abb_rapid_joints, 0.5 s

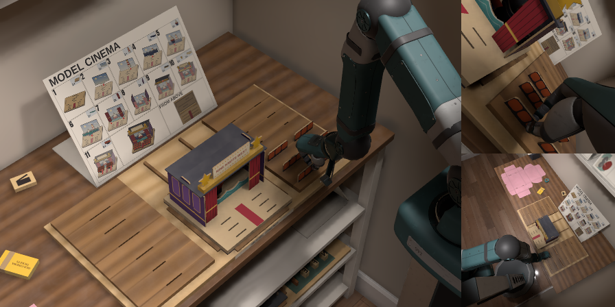R joints 103 59 123 -45 -23, -47 -455 53, -26 -8 -96, 8 -99 6, 0, tips 15 40 124, 16 53 125, 6 44 71. Torso joints 782. Base. Camera 905 324 1380, -45 -52 -73, -75 66 0
MoveAbsJ [103.3,59.4,122.7,-45.3,-22.8], vmax, fine, tool0;
g_MoveTo 0.0;
Set_thumb [15.3,39.8,124.0];
Set_index [16.4,53.4,125.3];
Set_middle [6.5,43.6,71.2];
Set_torso [782.0];
Set_base [0.0,0.0,0.0];

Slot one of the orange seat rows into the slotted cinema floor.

MoveAbsJ [103.2,55.0,128.6,-53.1,-19.8], vmax, fine, tool0;
Set_thumb [16.1,47.0,121.7];
Set_index [17.3,46.2,122.7];
Set_middle [6.5,43.7,66.2];
